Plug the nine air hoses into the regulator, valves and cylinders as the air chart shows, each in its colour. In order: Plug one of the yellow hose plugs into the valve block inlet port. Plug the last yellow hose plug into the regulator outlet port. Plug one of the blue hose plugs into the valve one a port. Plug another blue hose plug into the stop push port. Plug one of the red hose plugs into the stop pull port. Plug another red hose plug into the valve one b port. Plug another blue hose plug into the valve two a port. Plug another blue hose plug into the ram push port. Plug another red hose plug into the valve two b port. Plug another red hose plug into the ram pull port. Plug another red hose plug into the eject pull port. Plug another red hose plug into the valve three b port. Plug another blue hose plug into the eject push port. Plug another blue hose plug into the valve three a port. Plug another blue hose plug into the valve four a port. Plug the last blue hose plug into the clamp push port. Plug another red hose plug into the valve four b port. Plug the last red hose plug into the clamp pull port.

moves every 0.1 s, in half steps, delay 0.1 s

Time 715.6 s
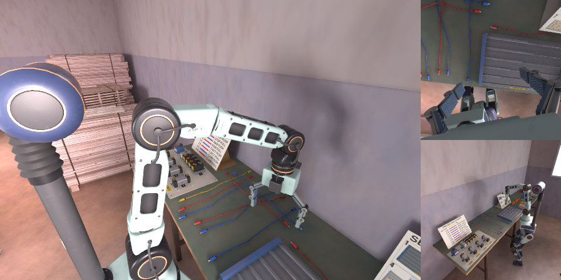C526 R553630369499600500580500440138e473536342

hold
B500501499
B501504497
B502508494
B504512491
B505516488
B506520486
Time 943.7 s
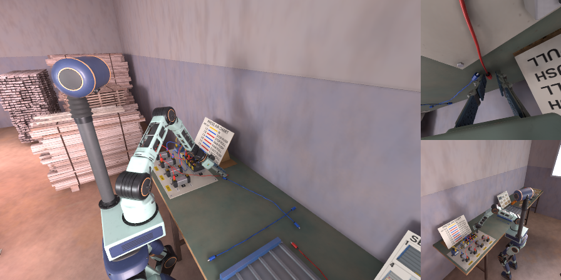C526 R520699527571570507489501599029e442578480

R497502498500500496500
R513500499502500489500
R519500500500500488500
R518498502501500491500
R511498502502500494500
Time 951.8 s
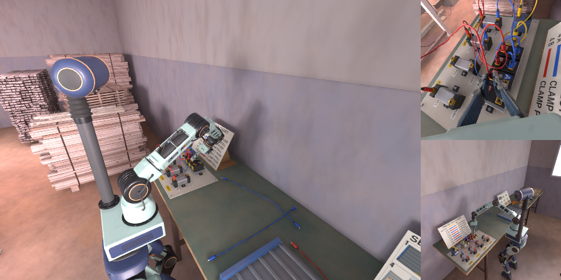C526 R469680546440576527541500591013e485583456

hold
R498520496
hold
hold
R499512497
R500504500
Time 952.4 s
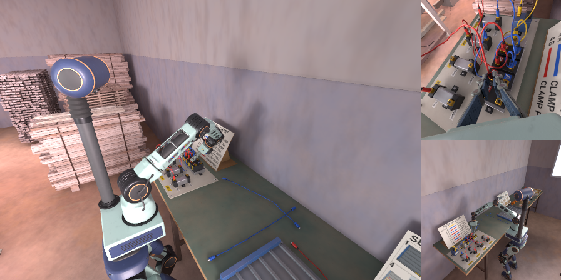C526 R469680546440576527541500591013e485583456

R500498500
R500496500
hold
R501494498
hold
hold
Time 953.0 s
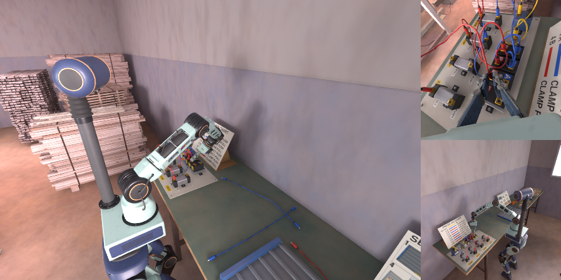C526 R469680546441577526541501591013e484582456

R500498500500500500510
R500500500500500500508
hold
R502500497
R514480493
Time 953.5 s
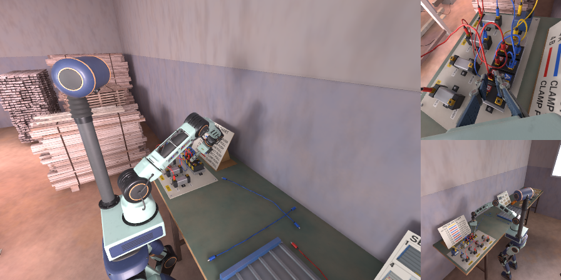C526 R469680546441577526541501591021e484582456

R525458487500498500500
R522430488497494491500
R518406487494490484500
R521398478491486477500
R539408465488486474506
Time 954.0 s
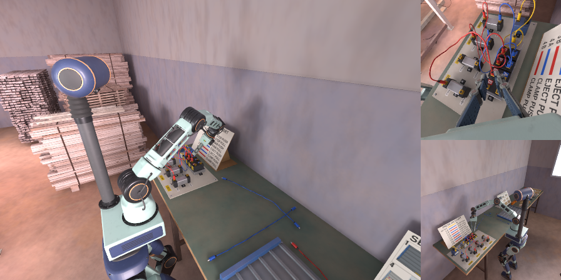C526 R475660542448583519535500594021e478571453

R558430450490488472500
R573454438490488472500
R581480429490488472500
R587500427491490470500
R589512429491488470500
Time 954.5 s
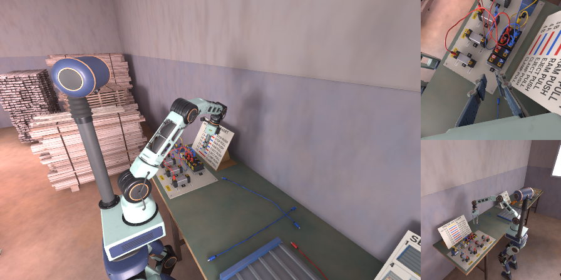C526 R495650525471595508525500597027e473561446

R590520430491486470500
R590526434493486470500e489482484
R590530434493486470500
R586532436496486469500
R588536437496486469500
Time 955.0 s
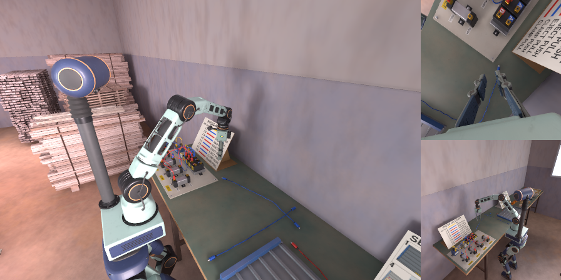C526 R519657507498600500513500599027e471557441

R588536437496484469500
R589538438497484467500
R587540439499484468500
R587540439501484469500
R587538439502484471500
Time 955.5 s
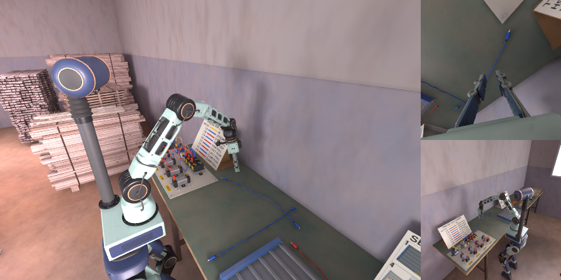C526 R543667490526597500498501600027e472555436

R585538438502482471500
R584536435501482472500
R584536435503484473500
R584536432506484473500
R581534433506484475500
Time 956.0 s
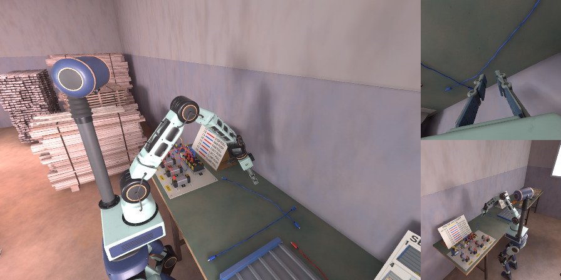C526 R566677473548587509482500598027e477557433

R581532429505484477500
R580532428505482477500
R579530425507482478500
R578526426509482479500e552540471
R579526425509478479500e559548452
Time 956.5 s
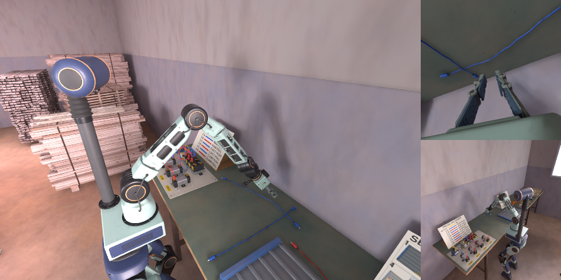C526 R587685454561576523465500594027e488566428

R575524432509478479500e558552447
R558518447508480484500e547546452
R540510464506482487500e534536462
R522506481504490491500e520522477
R510502492503496495500e509510489
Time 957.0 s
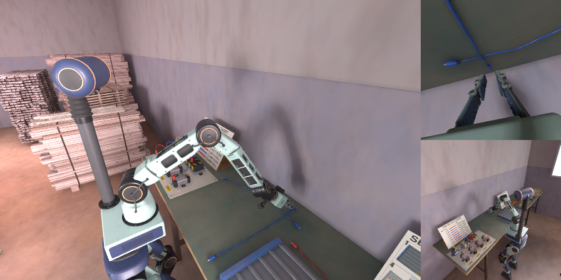C526 R601690441565566537450500587027e499576417

hold
hold
hold
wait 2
R512516508500498500500
R524530515500496500500
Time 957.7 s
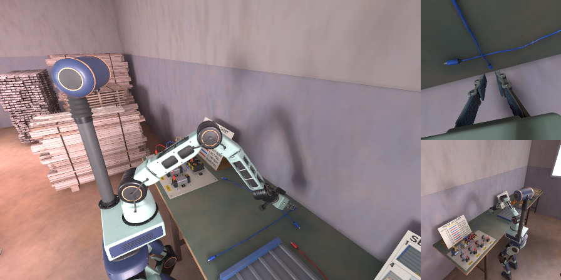C526 R601690441566565538450500586027e500578417

R531540518500494500500
R530536517500492500500
R524530515
R517522511
R508514505
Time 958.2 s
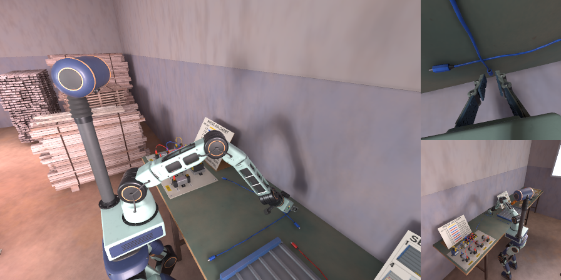C526 R608699446563565542445500584027e506588417

R503510502
R502508501
R500508500
hold
hold
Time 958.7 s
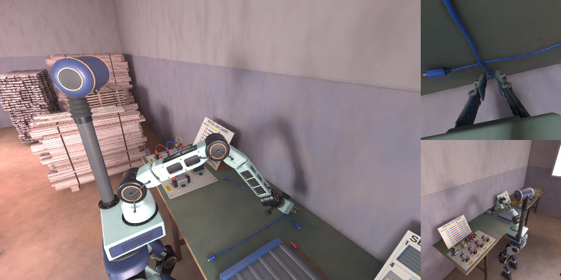C526 R609701446564565542445500584027e506590417

hold
R500508500499500502490
R500510500499500502490
R500510500500500500490
R499508497500500500490
R498508499499500502492
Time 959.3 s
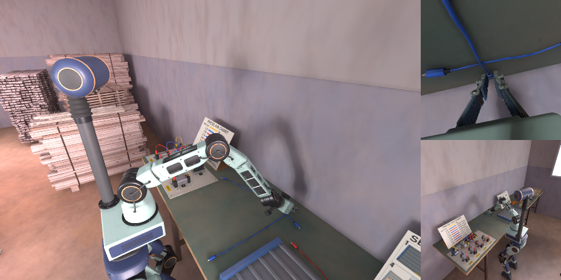C526 R609701446564564542445500584015e506590417

R498508499499500502493
R498508499499500502493
R499508497499500502494
hold
hold
